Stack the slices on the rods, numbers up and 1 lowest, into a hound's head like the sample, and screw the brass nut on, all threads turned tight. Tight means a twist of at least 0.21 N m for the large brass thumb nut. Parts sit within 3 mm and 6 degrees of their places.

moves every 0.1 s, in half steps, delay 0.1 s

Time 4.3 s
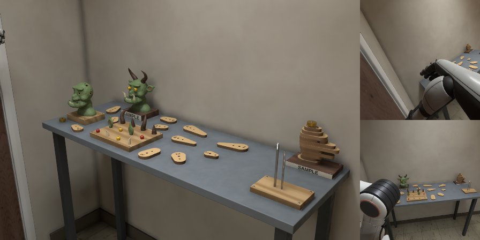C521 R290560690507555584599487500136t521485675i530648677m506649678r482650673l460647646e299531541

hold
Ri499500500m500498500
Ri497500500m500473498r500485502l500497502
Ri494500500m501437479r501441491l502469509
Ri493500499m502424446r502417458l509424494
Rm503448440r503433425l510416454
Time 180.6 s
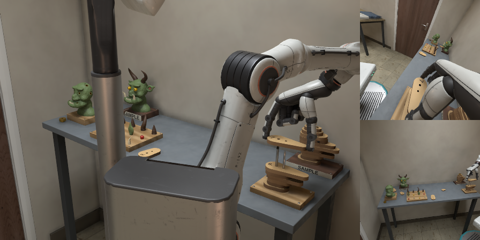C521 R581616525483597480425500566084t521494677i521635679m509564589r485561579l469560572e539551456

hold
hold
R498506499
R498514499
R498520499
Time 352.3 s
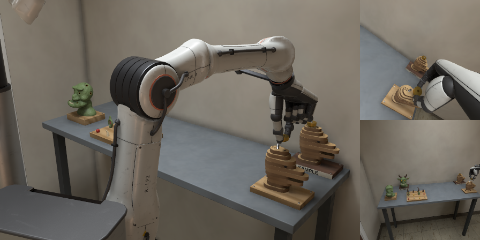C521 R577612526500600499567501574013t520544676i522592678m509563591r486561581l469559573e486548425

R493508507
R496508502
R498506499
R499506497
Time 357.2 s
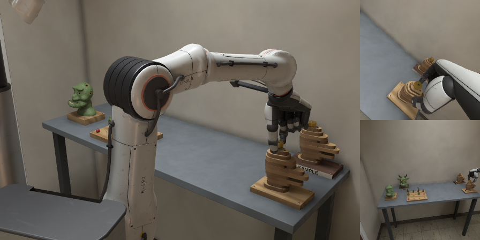C521 R577618522500600501553499585022t522538677i521601679m509562605r486557592l470555584e486547423

R523500555497496501500i500488498
R493498570498496499500i500499500
R468498560501496498500i500504501
R448498540503496499500
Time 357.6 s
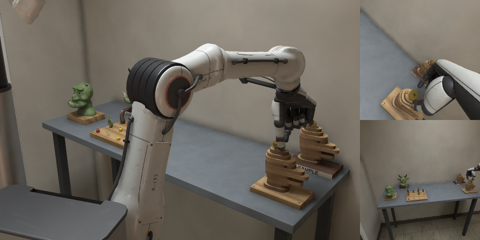C521 R578618533500600499551501586033t512523677i522593678m509562605r486557593l470555584e492549431

R444500507503496499500t511516499
R453500473501496498500t508518498
R479496439501494498500t502506499
R507496427502494501500t499499500
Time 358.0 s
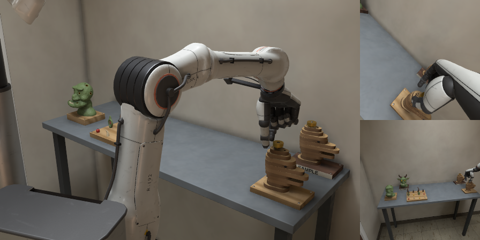C521 R569618529501600500547500588017t524540676i522595678m509562605r486557593l470555584e485547424

R535498439501496503500t498497500r500500501
R555500460497496501500t498497500
R564504488497498501500i497486498
R547502523499498502500i499480497
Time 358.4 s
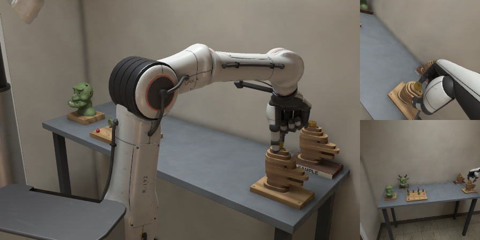C521 R576618522501600500544499590026t521537676i521607679m509562605r486557594l470555584e486547423

R515500556498496499500i500489498
R487498569498496499500i500499500m500500501
R462498554501496498500i500503501
R444498535503496499500t505507500
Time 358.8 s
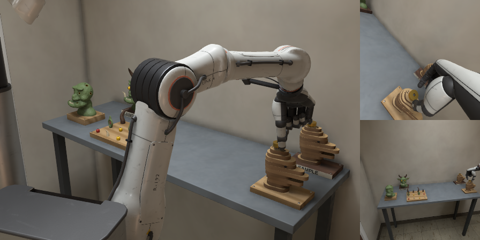C521 R578618533500600499540501591032t511524677i521594678m509561605r486557594l470555584e493550431

R440500502503496499500t512515500
R456500469501496498500t510518499
R487498438502496501500t503505499
R516496428501494503500t499499500
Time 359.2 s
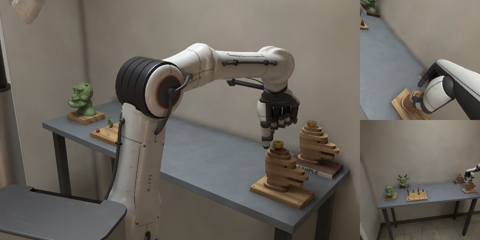C521 R569618529501600500537500593017t524540676i522596678m509562606r486557594l470555584e486548425

R541498444501494503500t497497500
R560500466498496499500
R564502496497498498500i499487498
R541502528499498502500i500481497
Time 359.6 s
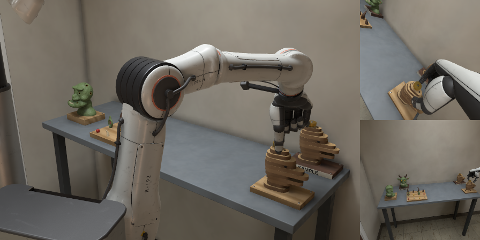C521 R579618523500600500533500594023t521537676i521601679m509562606r486557594l470555584e491548427

R508500559499496502500i500490498
R479500568498496499500i500499500
R455498551499496497500i500503501
R439498528503494499500
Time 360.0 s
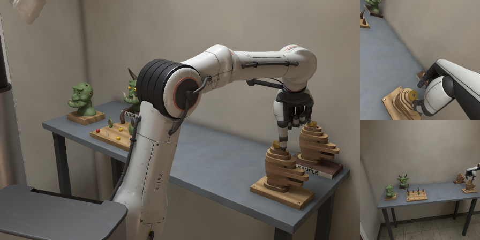C521 R577618534500600498530502595032t512524677i522594678m509562606r486557594l470555584e495550432

R440500495t511515499
R460500463503496499500t509519498
R493498437t503506499
R522496433502496501500t499499500
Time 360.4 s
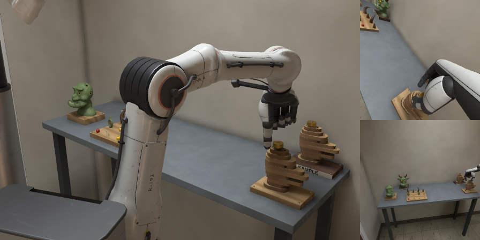C521 R569618528501600500526500596017t524540676i522595678m509562606r486557594l470555584e488548426

R542498456499494502500
R550500488497494501500t498497501
R533502513498496499500i499490498
R501502527500498500500i499487498
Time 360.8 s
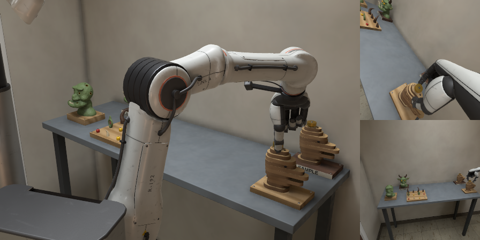C521 R576618526500600500521500598024t521537677i521601679m509562606r486557594l470555584e493549428

R487498523498498499500i500490498
hold
Ri500501500
Ri500503501
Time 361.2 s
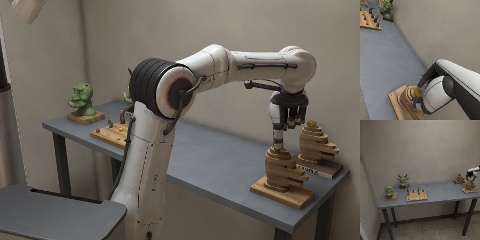C521 R575618528500600499521501598020t521536677i522594677m509562606r486557594l470555584e493549429

R498498496
R491500474
R487500455
R511498459502498501500
R540502477499496502500i501488498
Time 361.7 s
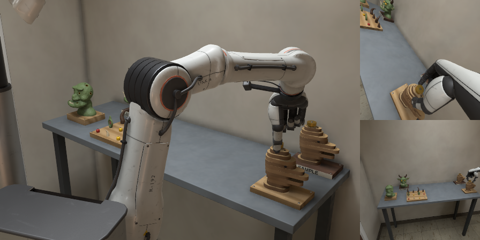C521 R573618524500600500521500598026t521537677i521607679m509562606r486557594l470555584e490548426

R549502507497494501500i501480498
R530502538497494501500i501479497
R496500558500494500500i501488498
R468498563501494498500i500501500
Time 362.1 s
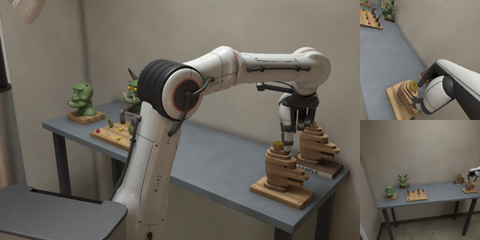C521 R581618526500600500517500599019t521536677i522593678m509562606r486557594l470555584e498551431

R449496542501494498500i499506501
R436498519502494501500t505507499
R440498488502496501500t510516499
R466498457503496499500t508519498
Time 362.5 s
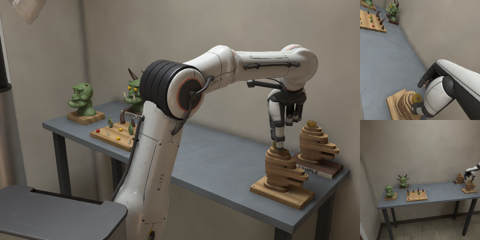C521 R571618534500600499511501599028t520529677i522595678m509562606r486557594l470555584e494550431

R504498437503494499500t502506499i500501500
R534498436502494501500t499499500
R554500457499494502500t498496500
R565500484497494501500
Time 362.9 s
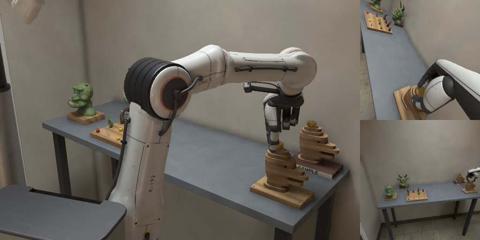C521 R571618524500600501508499600019t523540676i522599678m509562606r486557594l470555584e492549427

R561502513496496499500i499488498
R531502539497496501500i500483498
R489500558500496500500
R459498559501496498500i499500500
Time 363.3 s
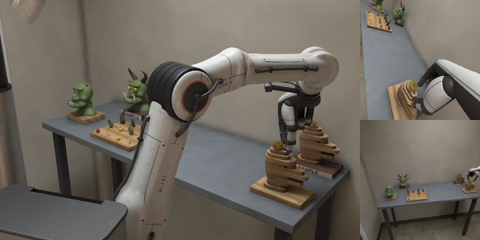C521 R581618529499600500502501600020t522537676i522594678m509562606r486557594l470555584e503553435

R442496535501494498500
R432498511503494499500
R442500479502494501500t511516500
R470498455502494501500t508519499
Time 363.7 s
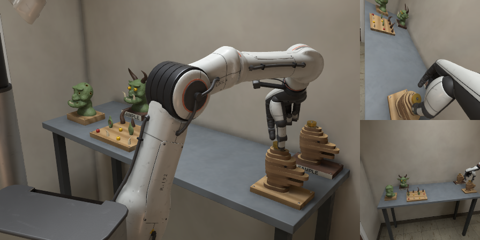C521 R572618534500600499499501600034t516523677i521595678m509562606r486557594l470555584e499552434

R514498437502494501500t502506499i500501500
R544498440502494501500t499499500
R558500465499494502500t498496500
R566500492
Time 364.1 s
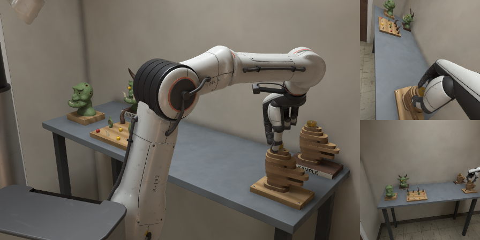C521 R572618523499600501492499600022t522539676i522603679m509562606r486557594l470555584e498551431

R557502520497496498500i499488498
R524502543500496500500i501484498
R481498555500494500500i500493499
R450498551i500500501
